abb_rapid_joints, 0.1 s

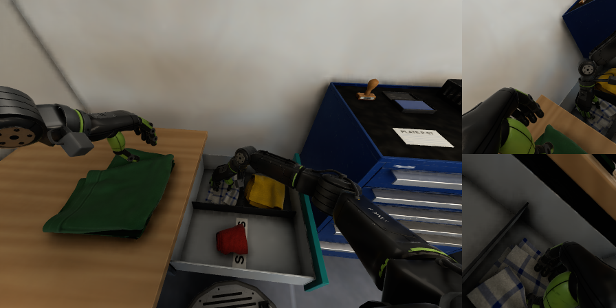R joints 56 16 -75 60 81 -53 -44, 526 -16 649, -1 -9 -100, 21 97 -9, 35, tips 15 24 124, 21 75 125, 4 74 125, -12 70 122, -28 72 110. L joints 90 70 -73 128 79 -59 29, 435 180 998, 16 -12 -98, -80 56 -20, 40, tips 15 -19 124, 21 -74 125, 4 -74 125, -13 -75 122, -27 -77 109. Torso joints 333. Base. Head -6 46. Camera 102 -7 1303, 69 -7 -72, -10 -100 0
T_ROB_R: MoveAbsJ [56.3,15.8,-75.0,60.2,81.3,-52.8,-44.1], vmax, fine, tool0;
T_ROB_R: g_MoveTo 35.2;
T_ROB_R: Set_thumb [14.9,24.0,124.3];
T_ROB_R: Set_index [21.0,74.6,125.0];
T_ROB_R: Set_middle [4.2,73.9,124.9];
T_ROB_R: Set_ring [-12.5,70.2,121.6];
T_ROB_R: Set_little [-27.5,72.1,109.6];
T_ROB_L: MoveAbsJ [90.3,69.5,-73.0,128.4,79.4,-59.5,28.9], vmax, fine, tool0;
T_ROB_L: g_MoveTo 39.9;
T_ROB_L: Set_thumb [15.1,-19.2,124.1];
T_ROB_L: Set_index [21.0,-74.3,125.1];
T_ROB_L: Set_middle [3.6,-73.8,124.8];
T_ROB_L: Set_ring [-12.6,-74.8,121.7];
T_ROB_L: Set_little [-27.4,-76.7,109.4];
Set_torso [333.5];
Set_base [0.0,0.0,0.0];
Set_head [-5.7,45.9];

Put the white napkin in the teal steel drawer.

T_ROB_R: MoveAbsJ [56.4,15.4,-75.2,59.7,81.1,-52.9,-44.0], vmax, fine, tool0;
T_ROB_R: g_MoveTo 44.2;
T_ROB_R: Set_thumb [14.9,19.9,124.3];
T_ROB_R: Set_index [21.1,79.8,125.1];
T_ROB_R: Set_middle [3.9,79.1,125.2];
T_ROB_R: Set_ring [-12.5,74.5,121.6];
T_ROB_R: Set_little [-27.3,76.4,109.6];
T_ROB_L: Set_thumb [15.4,-19.6,124.2];
T_ROB_L: Set_middle [3.7,-73.9,124.8];
T_ROB_L: Set_ring [-12.5,-74.3,121.7];
T_ROB_L: Set_little [-27.4,-76.3,109.4];
Set_base [0.0,-0.1,0.0];
Set_head [-5.5,45.9];
